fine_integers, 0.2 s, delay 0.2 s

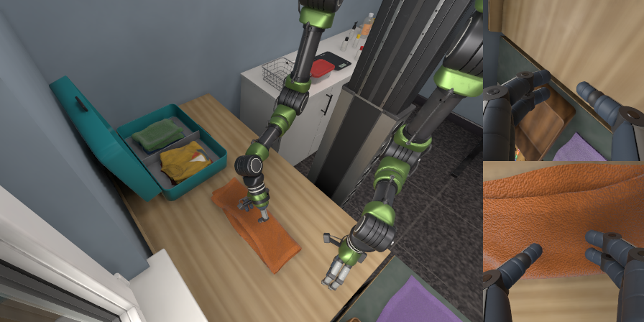R 453 -14 53, 4 0 -100, 0 -100 0, 50, tips 0 -34 146, 12 33 146, -12 33 147. L 440 322 131, 58 13 -80, -75 -30 -59, 29, tips 0 24 146, 12 -23 147, -12 -23 147. Base. Camera 805 310 942, -41 -49 -77, -79 61 3
45274,-1402,5266,-31383,28,-679,4951,0,-3380,14573,1152,3290,14630,-1151,3272,14668,43975,32198,13129,-21402,14978,-5821,2947,0,2399,14571,1151,-2255,14663,-1152,-2261,14687,0,0,0

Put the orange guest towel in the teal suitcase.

45134,-1268,2778,-31421,23,-393,4976,0,-3455,14575,1151,3323,14634,-1152,3264,14672,44014,32217,13093,-21403,14978,-5821,2964,0,2353,14564,1152,-2194,14652,-1151,-2272,14681,0,-9,1
